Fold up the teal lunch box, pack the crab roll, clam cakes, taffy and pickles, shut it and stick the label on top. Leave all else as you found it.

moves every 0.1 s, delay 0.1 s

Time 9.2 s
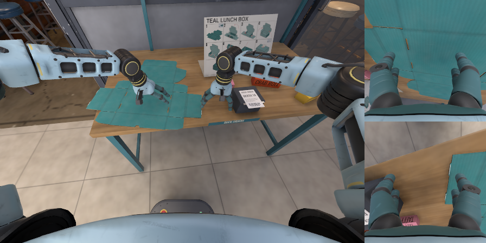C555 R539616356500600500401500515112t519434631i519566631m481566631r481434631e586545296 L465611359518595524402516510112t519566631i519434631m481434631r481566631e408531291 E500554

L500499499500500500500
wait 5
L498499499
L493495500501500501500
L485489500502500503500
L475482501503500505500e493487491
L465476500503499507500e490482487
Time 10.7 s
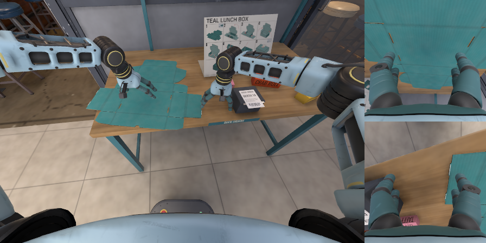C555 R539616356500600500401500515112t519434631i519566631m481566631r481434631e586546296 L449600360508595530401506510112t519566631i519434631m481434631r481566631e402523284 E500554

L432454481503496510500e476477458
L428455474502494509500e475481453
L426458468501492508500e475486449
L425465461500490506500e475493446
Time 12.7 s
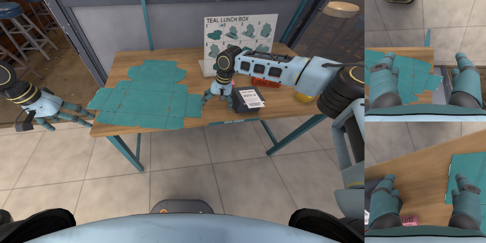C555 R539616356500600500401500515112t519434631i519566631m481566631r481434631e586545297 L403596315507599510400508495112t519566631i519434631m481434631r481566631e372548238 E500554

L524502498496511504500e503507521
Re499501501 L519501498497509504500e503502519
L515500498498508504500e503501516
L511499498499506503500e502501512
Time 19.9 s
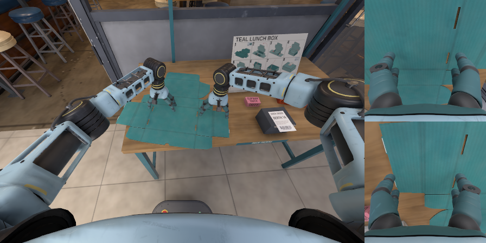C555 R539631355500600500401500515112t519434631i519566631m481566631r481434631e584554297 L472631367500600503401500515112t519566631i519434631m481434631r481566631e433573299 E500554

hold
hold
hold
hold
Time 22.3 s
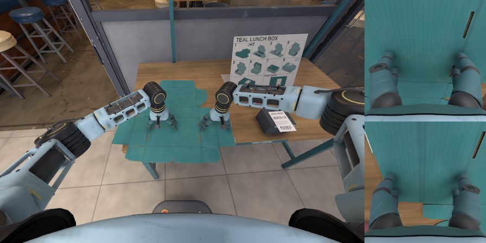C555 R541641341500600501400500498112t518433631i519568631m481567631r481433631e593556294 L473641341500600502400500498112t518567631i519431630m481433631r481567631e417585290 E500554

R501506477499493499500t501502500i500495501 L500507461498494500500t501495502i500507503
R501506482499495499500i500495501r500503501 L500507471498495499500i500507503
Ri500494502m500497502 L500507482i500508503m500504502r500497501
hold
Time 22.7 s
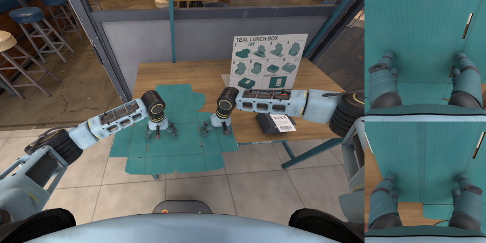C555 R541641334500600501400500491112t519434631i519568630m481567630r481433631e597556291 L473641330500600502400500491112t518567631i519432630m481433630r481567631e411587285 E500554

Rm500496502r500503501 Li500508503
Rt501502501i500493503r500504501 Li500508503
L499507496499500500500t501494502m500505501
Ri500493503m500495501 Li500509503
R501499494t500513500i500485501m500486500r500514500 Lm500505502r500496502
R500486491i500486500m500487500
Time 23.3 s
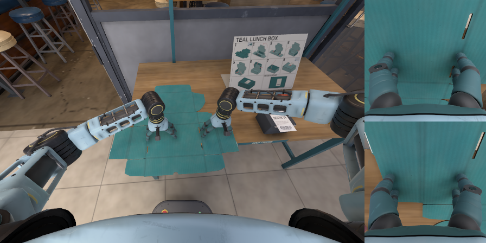C555 R541641334499600501400499491112t519433631i519567630m481567631r481433630e597556291 L473641329500600501400500490112t518566631i519433630m481433630r481567631e411588285 E500554

R497479486500505500500t500512500i500487500m500487500r500513500 Lm500505502
R492478481500514500500t500512500i500489500m500489500r500512500 Li500509504
R487486476501523501500t500512495i500488497m500488498r500513495 Lm500505502
R485494471501528501500t500512491i500488493m500488494r500513491e501497499 Lt502495503i500509504m500505502
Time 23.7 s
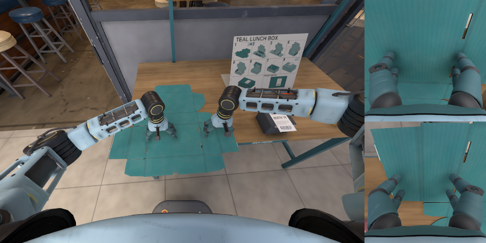C555 R540635329500600501400500497088t519449631i519552631m481552631r481449631e599553289 L473641328500600501400500490112t518566631i519433631m481433631r481567631e410588284 E500554

R483499469501531501500t500518483i500486487m500487487r500517484e500498500 Li500510503r500495502
R483501467501531501500t500515485i500484483m500484483r500515484e498501501 Li500510503
R483502467501532501500t500511488i500487486m500487485r500512487e499502501 L499508496t501494502m500505502
R482502467500532501500t500507493i500490489m500490489r500508491
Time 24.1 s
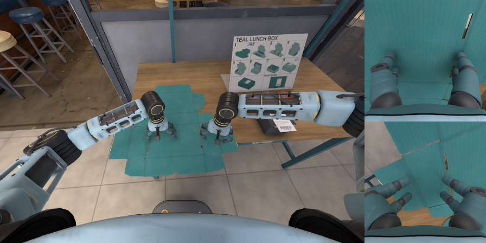C555 R535634319499600502405499531049t518470616i519535620m481536621r481468618e600553288 L473641328500600501400500490112t519567632i519434631m481434631r481567631e410588284 E500554

R482502467500532502500t500502497i500493494m500492493r500502497
R482502467501531502500t500503499i500498498m500498498r500502498
R482502467501531502500i500497499m500497499r500502499
R482502467501532501500t500507497i500491496m500491496r500510495
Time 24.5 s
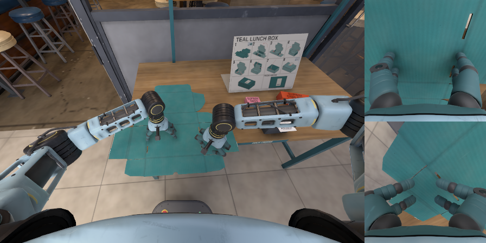C555 R529635308499600503423497564033t519476609i519525610m481525610r481475610e599554289 L473641328500600501400500490112t519566631i519434631m481434631r481567631e410587285 E500554

R482503467501532501500t500500499i500498499m500498499r500502499 Lt501494501i500510503
R482504467501532501500t500499500e487510508 Lr500495502
R483506469502531502500
R484509471505530503500r500498501 Lt501494502r500494502
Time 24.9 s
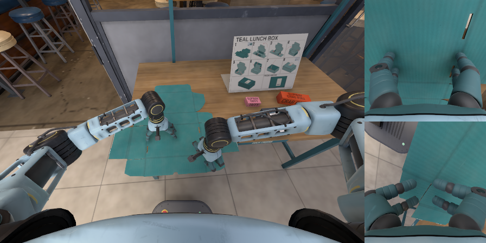C555 R523636297500600505452496588027t519478608i519521608m481521608r481479608e595558291 L473641328500600501400500490112t519566631i519434631m481434631r481567631e410588284 E500554

R485514474509528504500 Lm500506502
R487517477512525505500
R490515483512519504500
R494509489508511503500 Lt501495502
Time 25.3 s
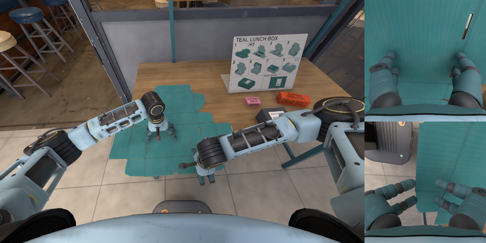C555 R518641288500599514484486598029t519477609i519523609m481523609r481477609e590565293 L473641329500600501400500490112t519566631i519434631m481434631r481566631e410588284 E500554

R497504495
hold
hold
hold
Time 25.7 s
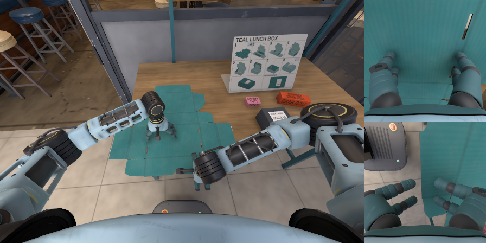C555 R517643286499598521493479598029t519477609i519523609m481523609r481477609e588569294 L473641329500600501400500490112t519566631i519434631m481434631r481566631e410588284 E500554

Lt500495503
Lr500494502
R499500500
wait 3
R500507500510500501500 Lt501495501
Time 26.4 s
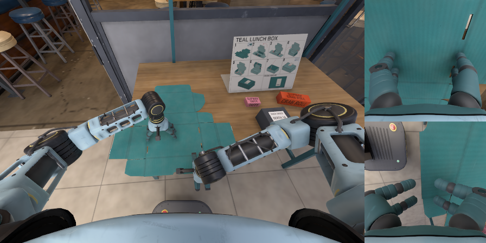C555 R516643286499598521493479598029t519477609i519523609m481523609r481477609e588569294 L473641329500600501400500490112t518566632i519434631m481434631r481566631e411588285 E500554

R500514500519500501500e488513502
R500516501524501502500e483518502
R499513504524501502500 Lt501495501
R498508510517500502500 Li500509504m500505502
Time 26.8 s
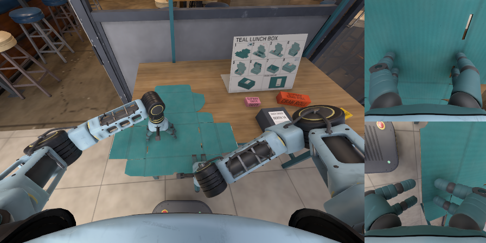C555 R517647287498593537494463593029t519477609i519523609m481523609r481477609e584572294 L473641329500600501400500490112t518566631i519434631m481434631r481566631e410588285 E500554

R498503515510500501500
R498499518
R499496517501500500500
R500491512495500499500 Lt501496502
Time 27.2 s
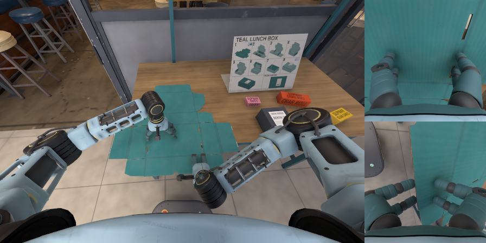C555 R516648292497586551495449586029t519477609i519523609m481523609r481477609e582575294 L473641329500600501400500490112t519565631i519434631m481434631r481566631e410588285 E500554

R500487506488500499500e511480502 Lr500495502
R500482504481500498500 Li500510503
R500480504476500498500
R500478508475500498500 Lr500496502
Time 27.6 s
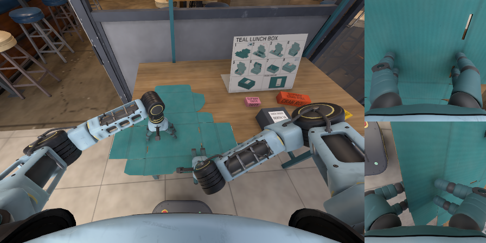C555 R516645294498591541494459591030t519477609i519523609m481523609r481476609e585569295 L473641329500600501400500490112t519566631i519434632m481434631r481566631e410588285 E500554

R499476511477500499500
R498476515481500501500r500502499 Lt500496502i500509503
R498478518484500502500 Li500509502
R497481522487499503500t500502499r500503498
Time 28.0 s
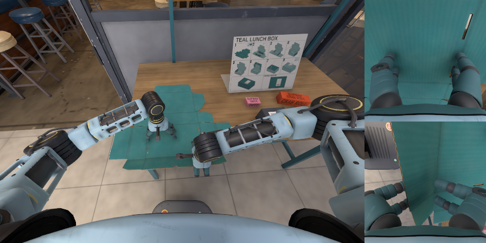C555 R516638297500599516494484599031t519476610i519523609m481523609r481475610e589563294 L474641329500600501401500490112t519566631i519434631m481434631r481566631e410588284 E500554

R497483525490499503500 Lr500495501
R497487528493499504500e502492500
R497491529496500506500t500503498r500504498e503494499
R497496530499500507500
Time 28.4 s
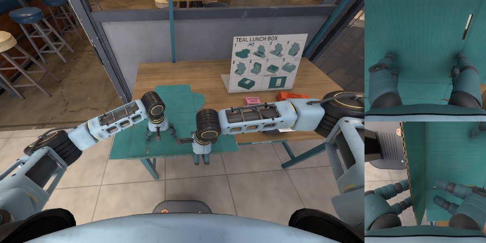C555 R515633305496600503493497600031t519475610i519523609m481523609r481475610e591559294 L473641329500600501401500490112t518566631i519435631m481434631r481566631e410588285 E500554

R497499529502501508500 Li500508503
R498503528503501508500t500503498r500504497 Li500507503
R498505525504501508500
R498507520504500506500r500505497 Lr500496502
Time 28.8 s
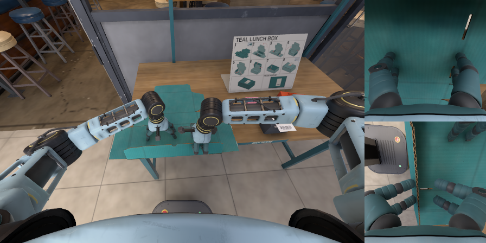C555 R514632314487599503494496600029t519477609i519523609m481523609r481476610e593559293 L473641329500600501401500490112t518566631i519435631m481434631r481565631e410588285 E500554

R499507516504500504500t500501500
Rt500499501 Lt501495502
Rr500506498 Lt501495501m500504501
Rt500498501
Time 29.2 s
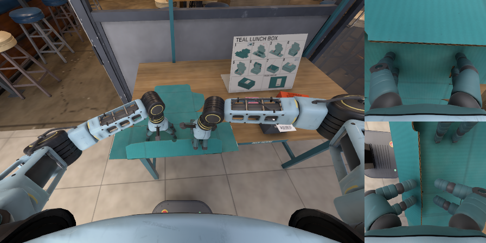C555 R514634320482598507495492600028t519479608i519523609m481523609r481476609e594561292 L473641329500600501401500490112t518566631i519435631m481434631r481566631e410588285 E500554

Lr500497501
Lt501496501i500507502
Li500507503
R499499498499500499500
R499495490498499497500r500506499 Lm500504502
R499492481496499494500 Lt501497502
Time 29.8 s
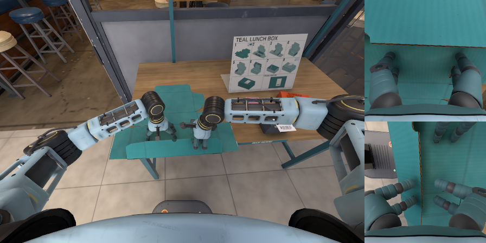C555 R514634320482598507495492600030t519477609i519523609m481523609r481477608e594561292 L473641329500600501400500490112t519565631i519434631m481434631r481566631e410588285 E500554

R501492471495499491500 Li500507502
R508498468495499490500
R521507469498499491500r500501500e507496496 Lr500497502
R535515477499494492500r500499501
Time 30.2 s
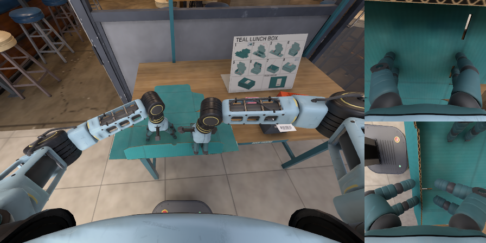C555 R515632312490599503494497600030t519477609i519523609m481523609r481481608e592559293 L474641329500600501400500490112t519566631i519434631m481434631r481566631e410588285 E500554

R546519486499485492500r500498501 Li500506502
R542517497498475493500r500498501
R525511506498468495500r500498501
R507505513499463497500r500498500 Lr500496501
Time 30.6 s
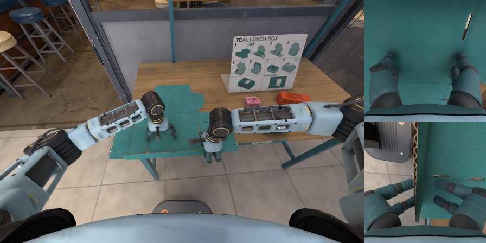C555 R528637306498600501479499598030t519477609i519523609m481523609r481479609e599559289 L473641329500600501400500490112t519566631i519435631m481434631r481566632e410588285 E500554

R496501516500461499500r500498500 Lm500503501
R490500516500461499500e488494510 Li500505502
R488500515500461500500e485495511
R486501513500460500500e482496512
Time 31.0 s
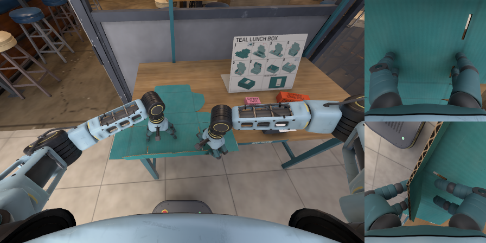C555 R529638311500600500439500579030t519477609i519523609m481523609r481476609e598558290 L473641329500600501400500490112t519566631i519434631m481434631r481566631e410588285 E500554

R484501510500460500500
R483502507500460500500 Lr500497501
R482502505500461500500 Lt501497501
R481502504499466500500t500501500
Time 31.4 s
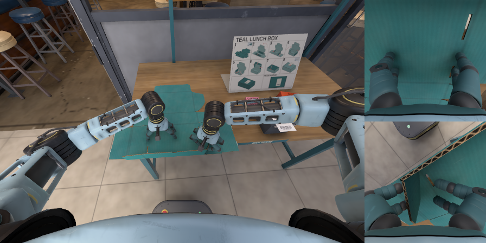C555 R524639315500600500410500543030t519476609i519523609m481523609r481476609e592557294 L473641329500600501400500490112t519566631i519434631m481434631r481566631e410588285 E500554

R482502503498475500500 Li500505502
R482501503497484500500t500502500
R481501503496490500500 Lr500497501
R479500501495494500500
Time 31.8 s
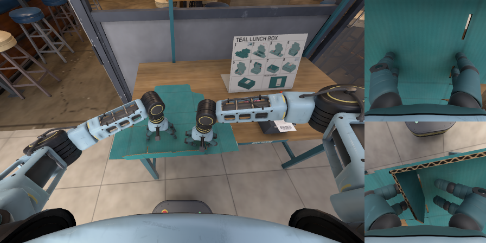C555 R518639316500600498401500510031t519476609i519523609m481523609r481477609e587557296 L473641328500600501400500490112t519566631i519434631m481434631r481566631e410588285 E500554

R478500499495496499500t500502499 Lm500503501
R476499495495498499500 Lt500497501
R475500491496499500500
R475501486496499500500e478502506
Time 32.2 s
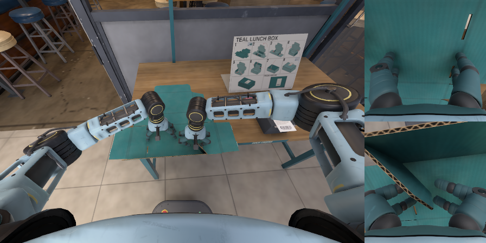C555 R511639316501600492400501504029t519477609i519523609m481523609r481477609e579559299 L473641328500600501400500490112t519566631i519434631m481434631r481566631e410588284 E500554

R475503482496500500500
R480503483496500500500
R488503488
hold
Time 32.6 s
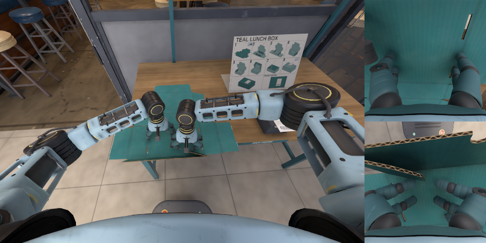C555 R503640311501599487400502503029t519478609i519523609m481523609r481477609e572560301 L474641328500600501400500490112t518566631i519434631m481434631r481566631e411588284 E500554

hold
Rt500499500
hold
R501499502t500495503i500504502m500504502r500497502
R511498510502500500500t500484512i500515511m500515511r500485511 Lr500498501
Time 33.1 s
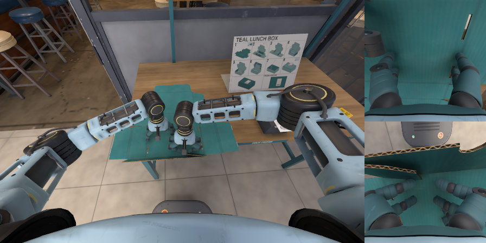C555 R502640309501599486400501503029t519477609i519523609m481523609r481477609e571561301 L474641328500600501400500490112t518566631i519434631m481434631r481566631e411588285 E500554

R522495518505500500500t500482512i500515511m500515511 Lt501498501
R531491519506501500500t499482510
R534485515507501500500t499488505 L499506496499501500500
R531474508506503500500t500496501 L499498495499508500500
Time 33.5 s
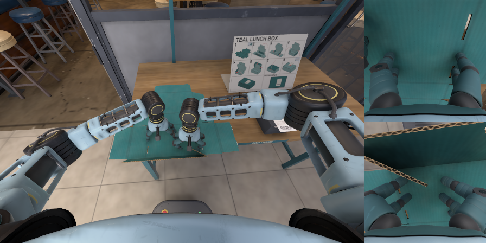C555 R508639314501600490400501504061t518459621i519536619m481536619r481464619e577559300 L474641328500600501400500490112t519566631i519434631m481434631r481566631e411588284 E500554

R526463503506504500500t501505498 L498490494499517500500
R520454501504504500500t501507497e525474490 L498489493500531500500e496495501
R517452503504503501500t500506498e523474489 L498491493500543500500i500501500m500500501r500499500e493489503
R525460515505505510500e538484478 L498496492500551500500t499501500i500497499m500498500r500501500
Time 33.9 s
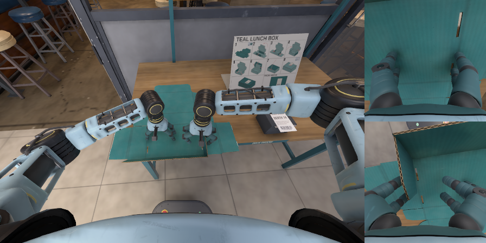C555 R517628316500600497400500508063t519459621i519538620m481538620r481462620e588552296 L473638327500600500400500508110t519564632i519438633m481436632r481565632e409586284 E500554

R534471530508508520500e553496464 L498499492500554500500t499502499i500496498m500498499r500502499
R541482544511511528500 L499500492500555500500
R542488552514513533500 L500500492500555500500i500498499m500499499
R537494558515513534500 L499500492500555500500
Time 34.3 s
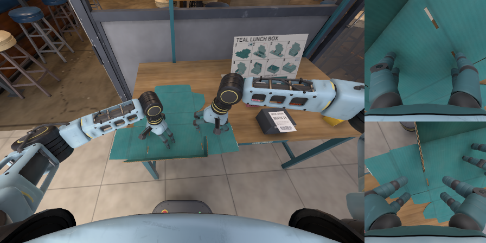C555 R527617325481598506403480515060t518462620i519538620m481538620r481462620e604549286 L473638324500600500423500564112t518566631i519435631m481435632r481566631e407583285 E500554

R530499562515513534500 L497501492500553500500i500499500
R521507567515513533500 L497503493500545500500
R513513569515513533500 L498505495500535500500
R506519570515513532500 L499508497500521500500
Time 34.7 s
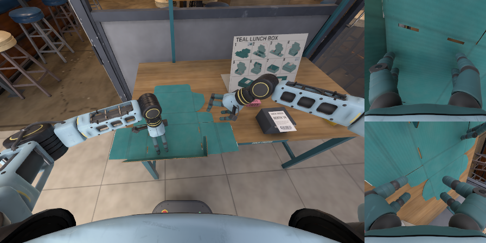C555 R536615347446580526422441522060t518462620i519538620m481538620r481462620e613556274 L472638322500600500475500597112t518566631i519434631m481434631r481566631e405580285 E500554

R501524569514513531500 L499509498
R496530562511511524500 L499506498503503500500
R492535552508509517500e455548522 L499501498506500500500
R488533538 L499499497509500501500
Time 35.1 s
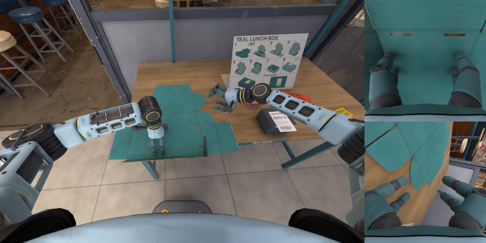C555 R538621371428553545451415519060t518462620i519538620m481538620r481462620e606572278 L472640321500600501493499600112t518566631i519433631m481434631r481566631e404580285 E500554

R487528526 L499499497511500501500
R489518513 L499499496511500501500
L499499496510500500500i500502501
L499500497507499500500m500501501
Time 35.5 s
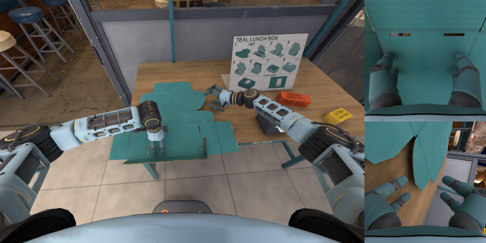C555 R535631382426545550458411518060t518462620i519538620m481538620r481462620e594582284 L472640321499599511494489599112t518566631i519433631m481433631r481566631e402580284 E500554

R497501499
Li500502501m500501501
hold
hold
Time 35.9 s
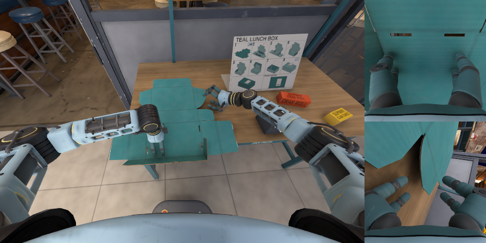C555 R534632383426545551458411518060t518462620i519538620m481538620r481462620e593582284 L472639321499599516493484598112t518566631i519433631m481434631r481566631e401580283 E500554

hold
Li500502500m500502500
hold
hold
R499499498 Li500502501
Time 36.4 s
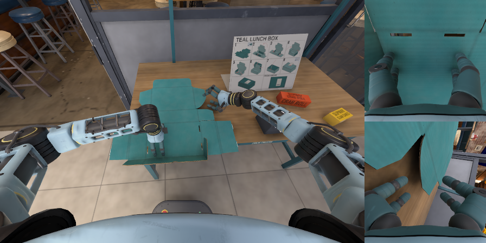C555 R534632383426545551458411518060t518462620i519538620m481538620r481462620e593582284 L472639321499599516493484598112t518566631i519434631m481434631r481566631e401580283 E500554

hold
hold
Li500503501
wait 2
R491499503498500500500 L501502500
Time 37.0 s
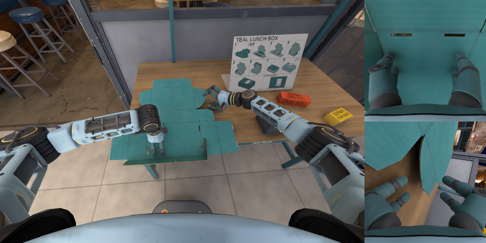C555 R534632382426545551458411518060t518462620i519538620m481538620r481462620e593582284 L472639321499599516493484598112t518566631i519434631m481434631r481566631e401580283 E500554

R482500507495500500500 Lm500501501
R475499510 L501502499
R474498510
R477497507 Li500503502
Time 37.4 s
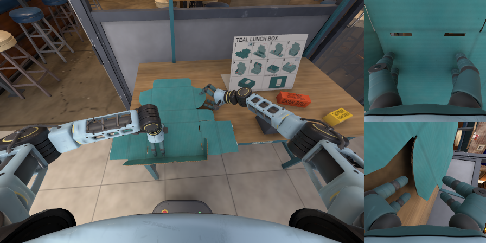C555 R528632385426547548458412522060t518462620i519538620m481538620r481462620e589582287 L472639321499599516494484598112t518566631i519434631m481434631r481566631e402580283 E500554

R482494504501500500500
R489488499507498501500 L501502500500499500500
R494481495513496502500
R499480492515495502500 L501503500498499500500
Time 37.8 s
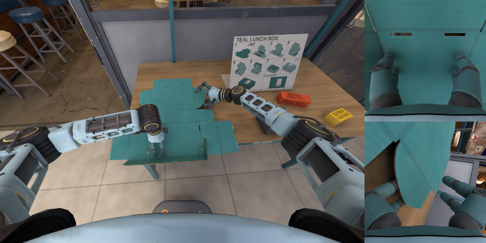C555 R523630386425545549458411518060t518462620i519538620m481538620r481462620e585582289 L472639321499599516493484599112t518566631i519434631m481434631r481566631e402580283 E500554

R500482491514494503500 L501503500497500500500
R500485490514492503500 L500504501496500499500
R499487489514491502500 L500504501495499499500
R499487487515489501500t500501499e503507494 L500506501494499499500r500499501
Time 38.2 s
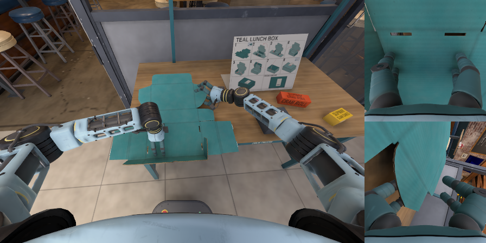C555 R522624383420534550460408499061t518461620i519538620m481538620r481462620e588585286 L472640321499599512494488599112t518566631i519434632m481434631r481567631e403580284 E500554

R499486485516488501500e504505494 L500508501493499499500
R499485482517484500500t500503499 L500510501493499499500t501499501
R500483479518479498500 L500510501493499500500
R501481474520474494500 L500510501495499500500i500503501
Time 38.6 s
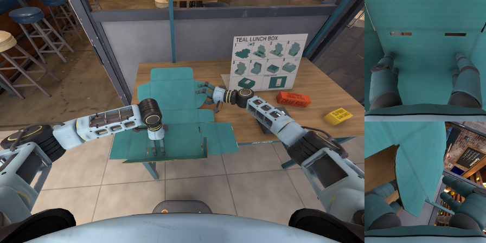C555 R522619378413525543462411475062t518460620i519538620m481538620r481462620e590587283 L472640321500600504494496600112t519567631i519434631m481434631r481567631e404580285 E500554

R502478469522470490500t501503499 L499510500497499500500i500503500
R503476464524468485500t501504499 Lt500499500r500499500
R504476460525469480500 L499509499m500503501
R503479456526472474500e528474495
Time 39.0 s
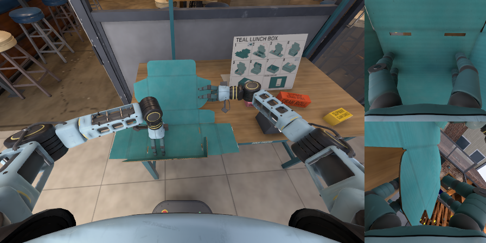C555 R522611367406529518466427440061t519461620i519538620m481538620r481462620e592584284 L472641322500600501494499600112t519566631i519433630m481433631r481566631e405581286 E500554

R504483453527476471500e535470488 Lm500504501
R504488450530483472500e541473477 Li500504502
R503494448531489477500t500504500e542478467
R502500450530494482500e538482463
